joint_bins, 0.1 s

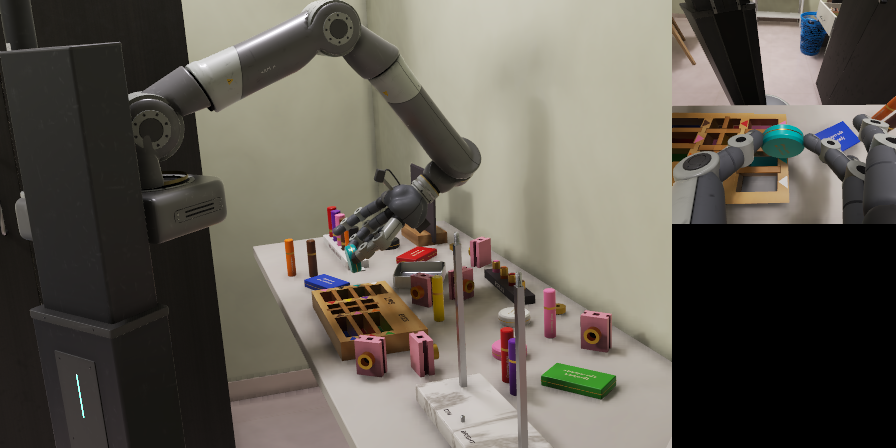R joints 33 62 2 81 -26 108 -116, 432 -175 117, -57 57 -59, 70 71 0, 50, tips 0 -38 176, 30 95 176, 0 35 178, -30 94 176. Torso joints 825. Base. Camera -909 -1161 593, 77 59 -24, 59 -80 -8

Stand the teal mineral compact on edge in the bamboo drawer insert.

131 138 128 117 117 143 117 59 128 128 128 128 128 128 128 128 128 128 128 128 128 128 128 128
